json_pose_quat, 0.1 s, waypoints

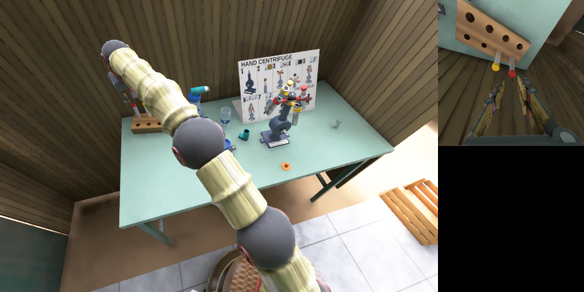R 603 738 178, 31 37 -87, -77 64 0, 34. Base. Camera 49 217 715, 57 12 -81, 22 -98 1
{"arm": {"position": [0.603, 0.738, 0.178], "rotation": [0.228, -0.412, 0.876, 0.106], "gripper": 0.034}, "base": [0.000, 0.000, 0.000]}

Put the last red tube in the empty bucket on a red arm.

{"arm": {"position": [0.604, 0.741, 0.172], "rotation": [0.231, -0.410, 0.876, 0.106]}}
